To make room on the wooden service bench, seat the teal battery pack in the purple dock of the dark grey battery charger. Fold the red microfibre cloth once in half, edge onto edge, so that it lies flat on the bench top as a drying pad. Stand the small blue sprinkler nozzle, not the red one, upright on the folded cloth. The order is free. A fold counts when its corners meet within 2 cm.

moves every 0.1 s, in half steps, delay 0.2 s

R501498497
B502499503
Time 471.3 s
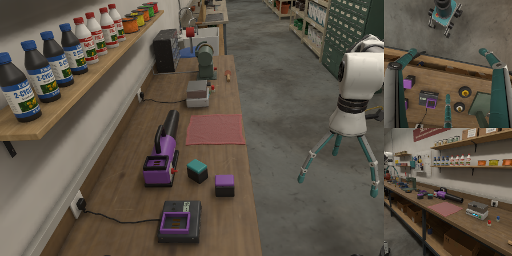C532 R583635386500600499461500408175t500404700i583548700m417548700e632581462

B507495512
B514491525
B522486538
B529482550
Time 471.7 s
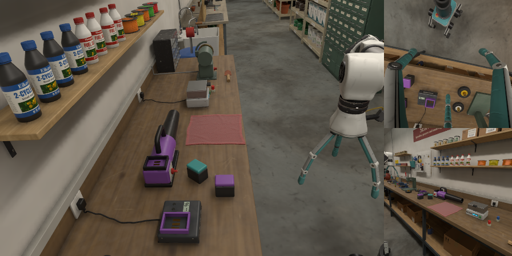C532 R582635384500600500464500407175t500404700i583548700m417548700e628581462

B535479559
R503498505 B539477567
B543475573
B545474577
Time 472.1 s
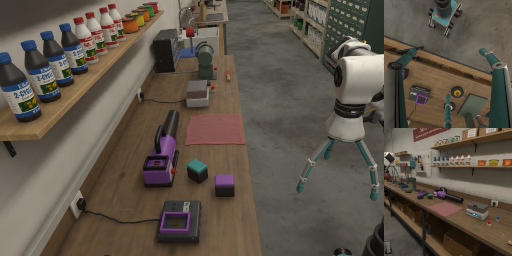C532 R578635381500600499480500402175t500404700i583548700m417548700e611581464

B546474579
B546474578
B545475576
B541476571
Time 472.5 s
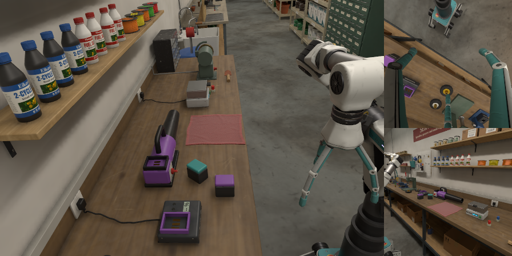C532 R573635373501600500505500400175t500404700i583548700m417548700e587581462

B537478564
B532481555
B526484544
B518488533
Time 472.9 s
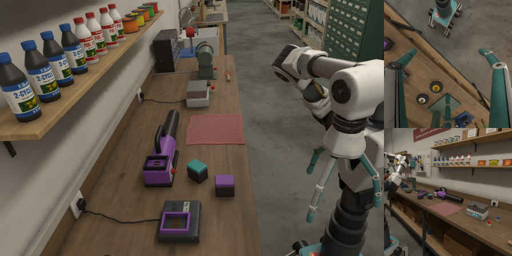C532 R571635366501600500522500402175t500404700i583548700m417548700e568581455

B511492520
B505497508
hold
hold
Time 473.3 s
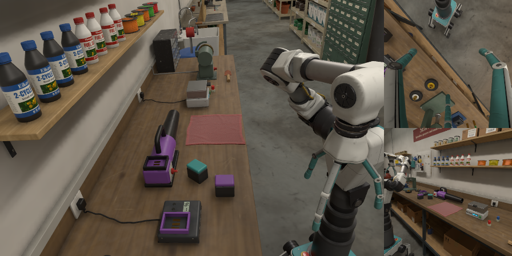C532 R571635364501600500528500404175t500404700i583548700m417548700e562581452

hold
hold
hold
hold
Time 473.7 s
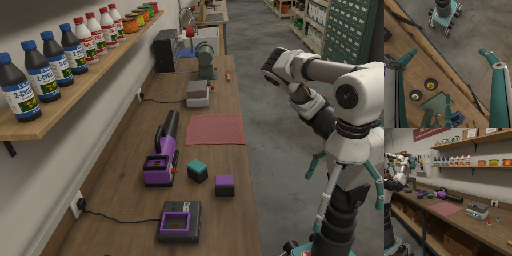C532 R571635363501600500528500404175t500404700i583548700m417548700e561581453

hold
R501500503
R493504512500502500500t500506500i495497500m505497500
R481512529500504500500t500512500i490494500m510494500
R463524554500508500500t500512500i490494500m510494500
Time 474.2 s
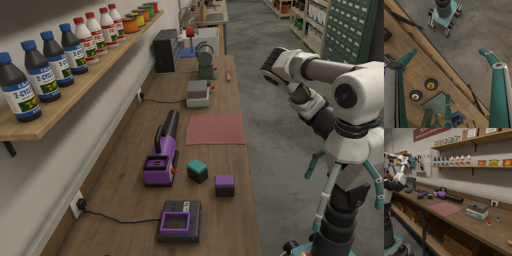C532 R571635364501600500528500404175t500405700i582547700m418547700e561581454

R445534578500510500500t500511500i491495500m509495500e446502582
R434544597500512500500t500511500i490495500m510495500e439504601
R426548607500514500500t500511500i490495500m510495500e439506612
R424550611500514500500t500511500i491495500m509495500e440514614
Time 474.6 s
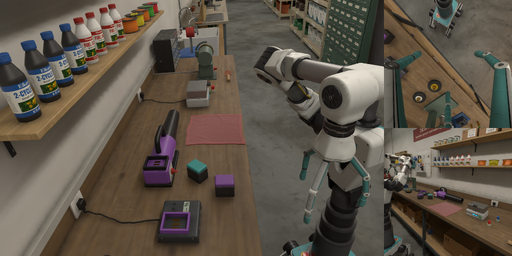C532 R565639372501600500524499403149t500420700i570541700m430541700e553581465

R422552612500516500500t500511500i491494500m509494500e444518616
R422552612502516501500t500511500i491494500m509494500e451524614
R422552612502516501500t500511500i490494500m510494500e457526614
R422552612502514501500t500501500i499499500m501499500e462530612
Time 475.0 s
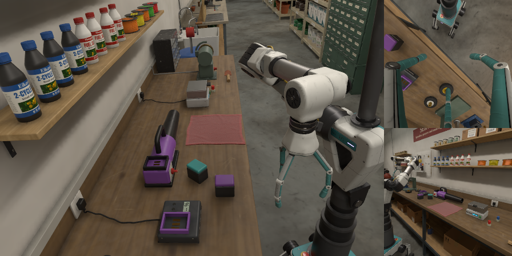C532 R552647389501600499516499401120t500434700i558534700m442534700e545583483

R423552610502514501500t500512499i485491499m515491499e467534611
R423550610502514501500t500502500i498499500m502499500e471538611
R424552611502516501500t500503500i497498500m503498500e476542609
R423552610502516501500t500498500i503502500m497502500e481544608
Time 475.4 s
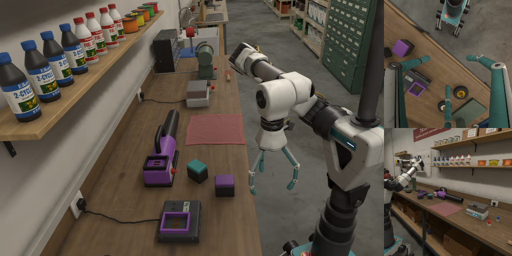C532 R538657409500600499507499400091t500447699i545526699m455526699e539588501

R423552610502516501500e486546606
R423550610502514501500e491548603
R423552610500514500500e496552603
R423552610500514500500
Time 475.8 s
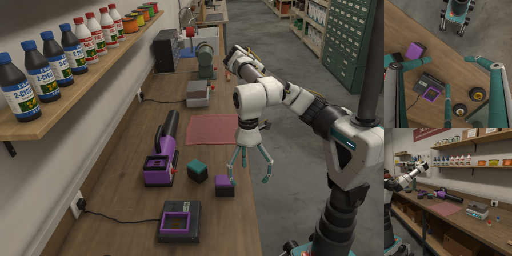C532 R527664425501600500500500400097t500445699i548527699m452527699e537595518

R423552610502516501500
R424550611502516501500
R423550610501516503500e511554585
R422550612501516503500e514554582
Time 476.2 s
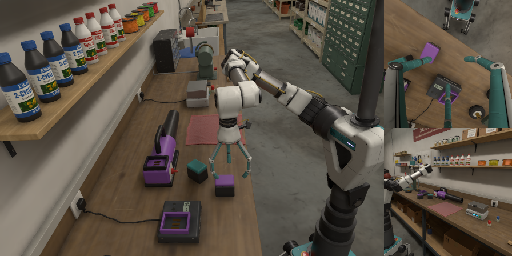C532 R514672442501600499492499400097t500445699i548527699m452527699e536603533

R422550612501516503500e518550577
R423552610502514501500
R423552610502514501500
R426550607502514501500
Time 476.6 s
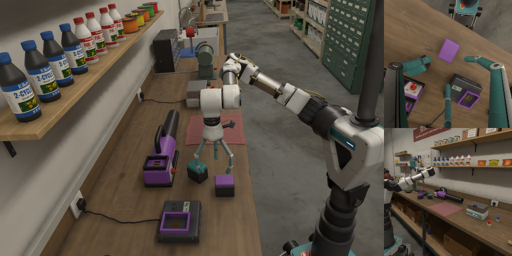C532 R501681460500600499483499401097t500445699i548527699m452527699e539611545

R431546600502514501500
R444536581501512503500e514534537
R459526559501508503500e512520526
R477514534e507512515
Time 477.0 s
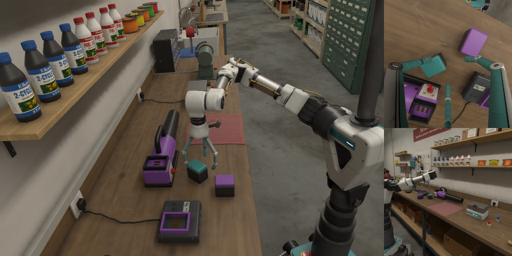C532 R489689476501600500476500403097t500445699i548527699m452527699e541619553

hold
hold
hold
hold
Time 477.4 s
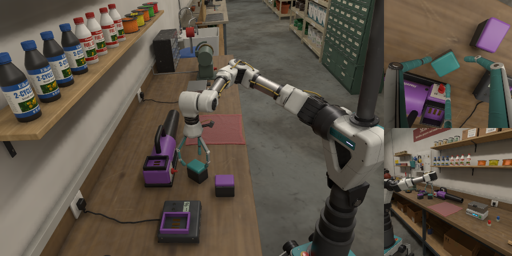C532 R485692483500600500473500404097t500445699i548527699m452527699e542620555

hold
hold
hold
R506494496
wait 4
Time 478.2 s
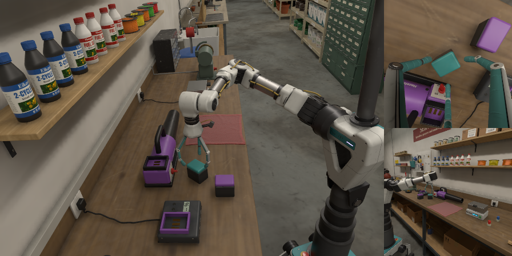C532 R485691482500600500473500404097t500445699i548527699m452527699e542620555

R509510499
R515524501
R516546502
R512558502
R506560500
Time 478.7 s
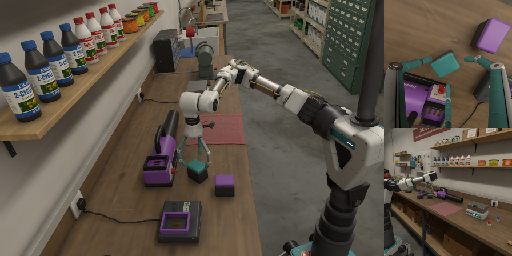C532 R486693482500600500473500404097t500445699i548527699m452527699e542621556

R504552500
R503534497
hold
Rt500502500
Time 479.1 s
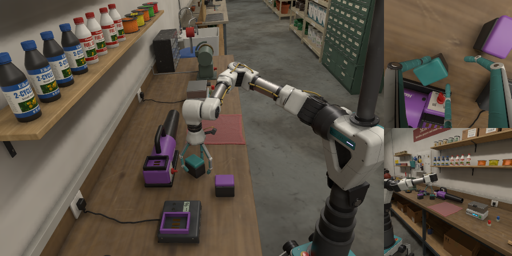C532 R487703483500600500473500404099t500443699i548527699m452527699e541625556

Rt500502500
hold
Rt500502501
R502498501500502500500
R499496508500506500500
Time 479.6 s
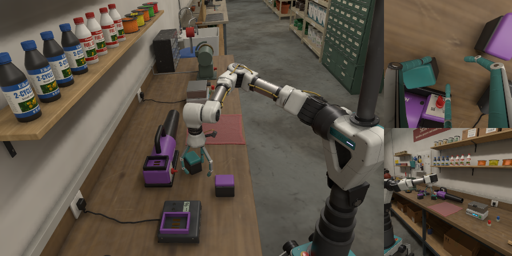C532 R487704483500600500473500404098t500444699i548527699m452527699e541625556

R495496519500512500500e509498510
R489496536500522500500
R482494553500530500500
R479494563500536500500t500499499
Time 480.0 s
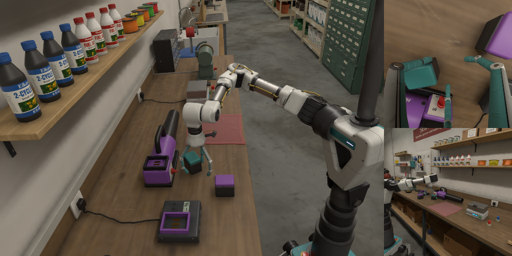C532 R486704484500600500470500405097t500446700i548527699m452527699e542625558

R478494564500538500500
R482494555500532500500
R487494540500524500500
R493496523502514501500
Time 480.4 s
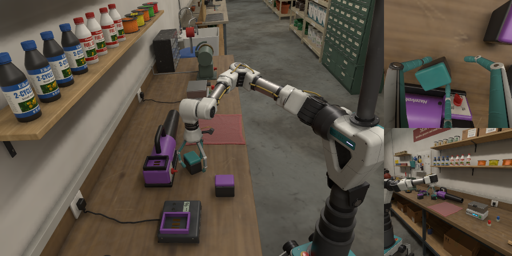C532 R483704494500600500452500412097t500445699i548527699m452527699e546627562

hold
R501496503
hold
hold
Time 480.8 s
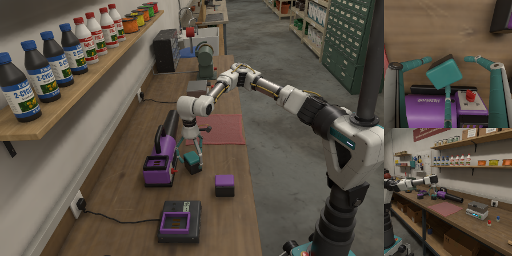C532 R481703498500600500445500416097t500445699i548527699m452527699e546627563

hold
Rt500503500i497499500m503499500
R503498499t500509500i493496500m507496500
Rt500512500i489494500m510494500
Rt500512500i490494500m510494500
Rt500512500i490494500m510494500
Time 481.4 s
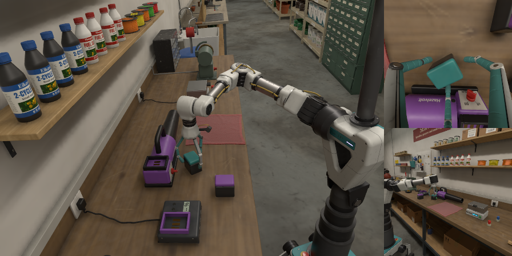C532 R481703498500600500445500416087t500451699i543525699m457525699e546627563

Rt500512500i490494500m499500500
Rt500503499i495497499m507496499
Rt500515496i480488494m525486494
Rt500530490i462478485m546473484
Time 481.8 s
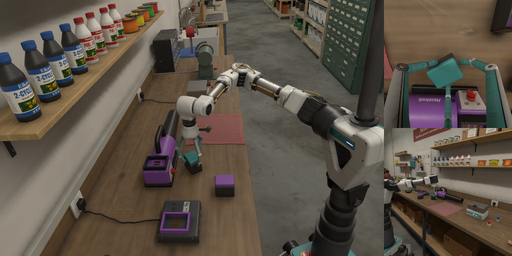C532 R481703498500600501445500416065t500464699i531518699m461523700e546627563

Rt500540486i451472478m554467477
R503492499i452474478
R503480499m551465477
R503462499i453475479
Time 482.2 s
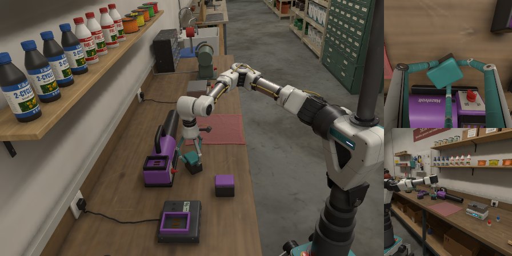C532 R481704498500600500445500416058t500466698i528515698m466523699e547628563

R503432497t500537488i453475479m551464477e507476498
R503406497e507466494
R503386497
R503386497
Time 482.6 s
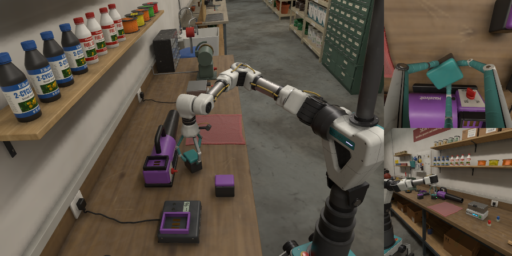C532 R481698498500600500445500416058t500466697i528516698m466523699e547625562

R503402499
R503424497i453476479m551463477
R503452497
hold
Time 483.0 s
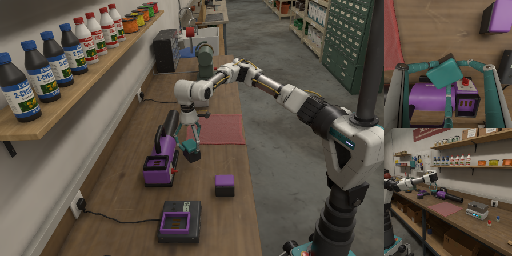C532 R481683498500600500445500416058t500466697i527516698m465522699e547620561

R504486500
hold
hold
hold
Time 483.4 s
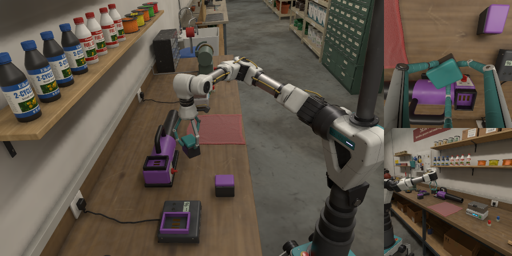C532 R481679498500600500445500416058t500466697i526517698m464521699e547619560

R500494483499496502500
R497496463499490502500
R491496433499480502500e470484459
R486496405502470501500e459478440
R483496385502462501500i456475480m553464476e450474422
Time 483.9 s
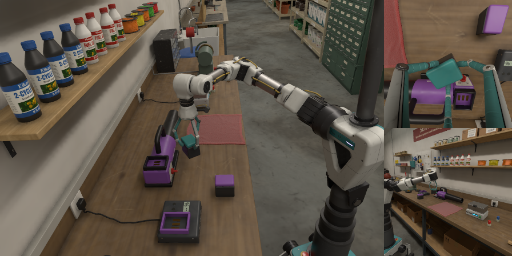C532 R480679496500600500448500415058t500466698i526517698m464521699e546618558

R481496369501458503500e444480411
R480498364499456502500e446482405
R479498362499454502500e446486399
R481498363499454502500e448490393
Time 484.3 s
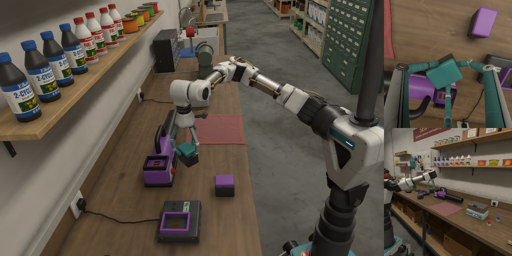C532 R477680475500600500468500405058t500466698i526516698m464521699e537614544

R481498363499454502500e452496390
R480496360499456502500e455500385
R479496362499456502500e459506382
R479496362499456502500e465508378
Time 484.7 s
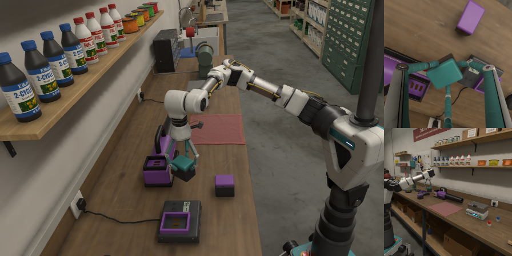C532 R473680457500600500490500401058t500466698i526516698m464521699e529612527

R481498363499454502500e470510374
R481498363499454502500e476514369
R481498363499454504500e481518367
R481498369499458504500e487522365
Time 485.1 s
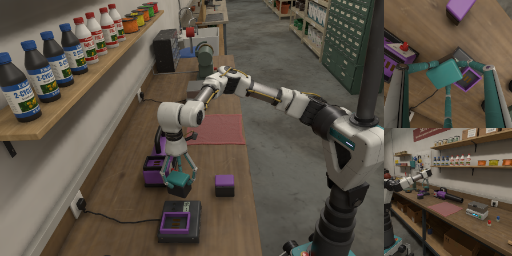C532 R469681435500600500514500401058t500466698i526516698m464521699e524613507

R484498379499460504500i456476480m553463475e495524372
R487496403499468502500e500524391
R492496429499476502500e503520418
R496494458e504510448
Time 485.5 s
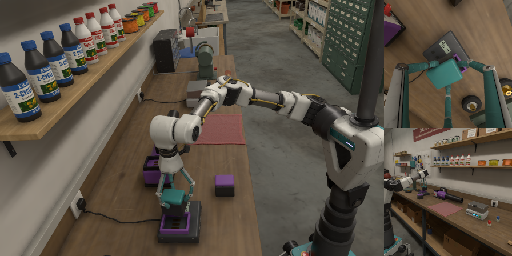C532 R466682413499600499539500408058t500466698i526517698m464521699e523616486

hold
hold
Ri457476481
hold
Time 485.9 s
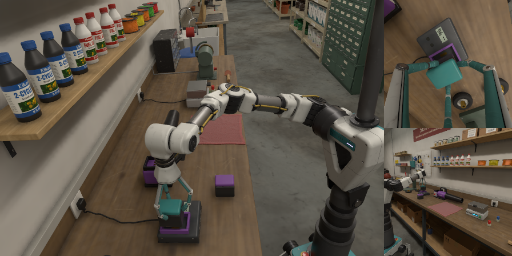C532 R465682408499600499544500410058t500466698i526517698m464521699e524617481

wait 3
R504492500
hold
Rt499537488i458476481m554463474
hold
hold
R513498505502500511500
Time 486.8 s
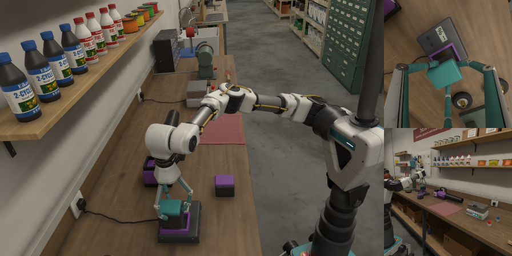C532 R465682408499600499544499410058t500466698i526516698m464521699e524617481

R524504511505500521500
R532508516506500530500
R532510516504500529500t499538488i459477482m554462474
R526516512502500522500
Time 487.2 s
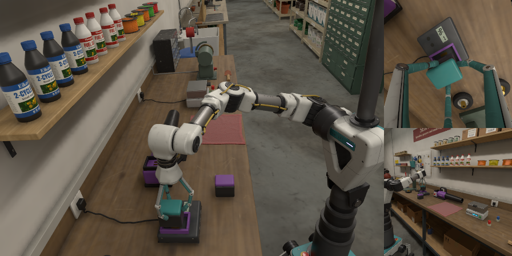C532 R466683409493600500544504410058t500466698i526516698m464521699e524615486

R518520504
R515518501500500504500
R513512499500500500500
R507508498499500491500
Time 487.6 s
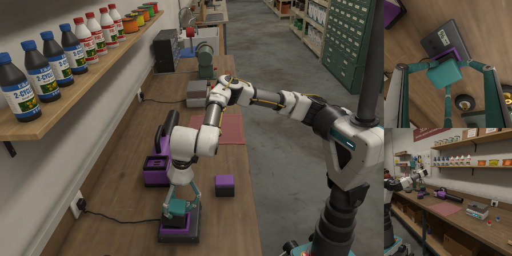C532 R468686411482598502543510410058t500466698i527516698m464521699e523614492

R496508500498500482500
R485516501498500476500
R480522501499500474500
R487520500499500480500t499538488i460477483m553463475e494528466
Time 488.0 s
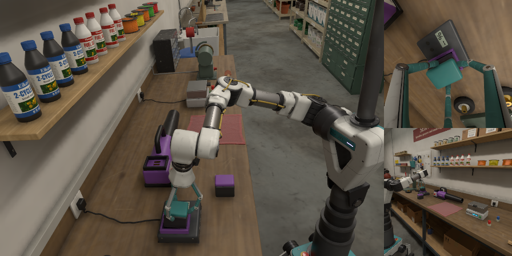C532 R469688411487599501543507410058t500466698i526516698m464521699e522617490

Re496516477
R500504500t499538488m553462474
R504502500t499538488m554462473
hold
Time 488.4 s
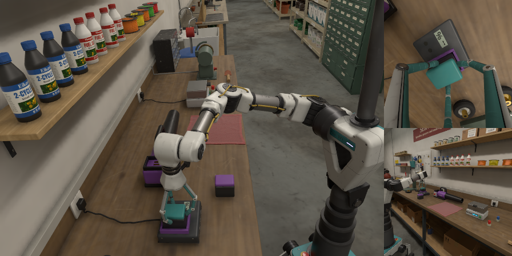C532 R467691411497600500544502410058t500466698i526516698m464521699e522620487

hold
Rt499529492i470483489m542471484
Rt500510498i489494498m515489497
Rt500499500i501500500m499500500
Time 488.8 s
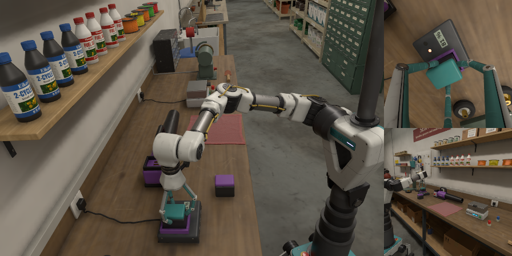C532 R467691411497600500544501410059t500465698i526516698m464521699e522620487

Rt500499500i501501500m499501500
Rt500499500i502501500m499501500
Rt500499500i502501500m499501500
Rt500495500i506504500m496502500
R503498499t500487501i514508501m490506500
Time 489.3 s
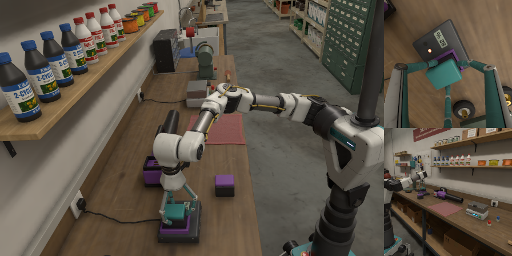C532 R467692411497600501544502410064t500463698i528517698m461522699e522620487

Rt500485501i515508501
Rt500490501m495503500
Rm501500500
Rm503498500
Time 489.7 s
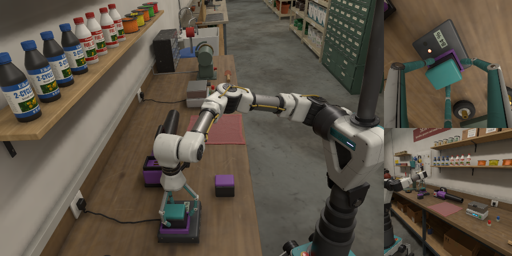C532 R467692411497600501544502410091t500449699i542525699m452528699e522620487

R503496499
R503484499
R503466499
R503438497i501500500
R507416498e514468486
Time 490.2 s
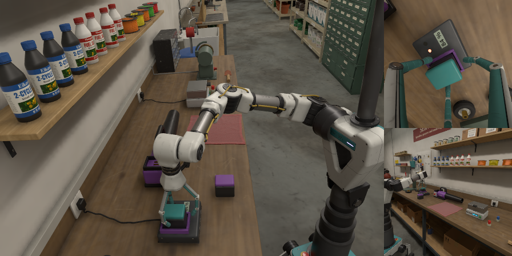C532 R467690411497600501544502410092t500447699i544526699m455526699e522620487

R527408495e519454494
R553414496
R577436493
R590460493
